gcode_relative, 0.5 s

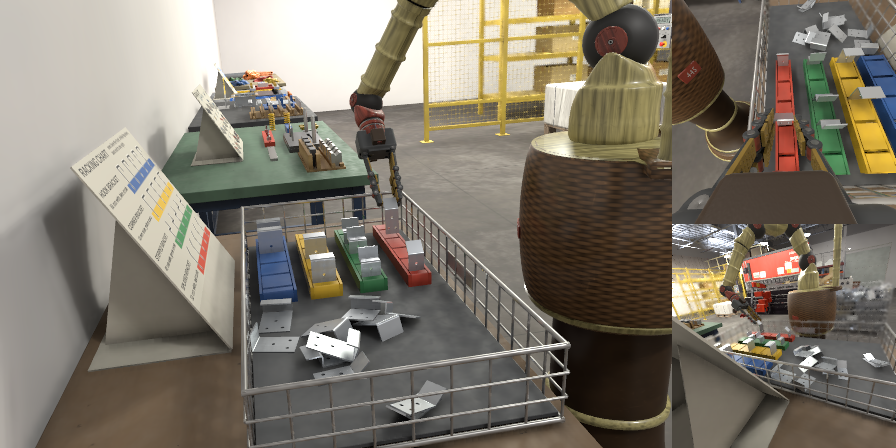R 495 -63 135, -29 63 -72, 92 40 -1, 31. Base. Camera 264 1210 500, 26 -91 -31, -97 -25 -6

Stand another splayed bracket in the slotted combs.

G91 G1 X0.0 Y1.9 Z-0.7 A0.0 B0.0 C0.0 S0.5
